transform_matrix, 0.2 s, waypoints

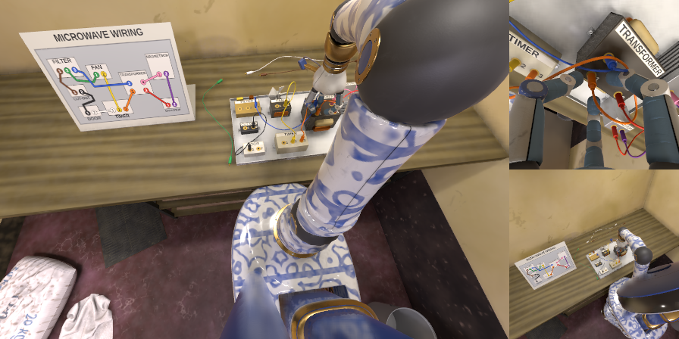R 410 -119 966, 1 -8 -100, 22 -97 8, 33, tips 0 -23 147, 24 14 147, -20 11 147. Base. Head -7 66. Camera -1 144 1455, 41 -5 -91, -12 -99 0
matrix: 0.975 0.223 0.007 0.410 0.222 -0.972 -0.077 -0.119 -0.010 0.076 -0.997 0.966; gripper: 0.033; thumb: 0.000 -0.023 0.147; index: 0.024 0.014 0.147; middle: -0.020 0.011 0.147
base: 0.000 0.000 0.000
head: -0.120 1.149

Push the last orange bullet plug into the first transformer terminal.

matrix: 0.975 0.224 0.004 0.411 0.224 -0.971 -0.079 -0.119 -0.014 0.078 -0.997 0.969; gripper: 0.032; index: 0.023 0.013 0.147; middle: -0.020 0.011 0.146
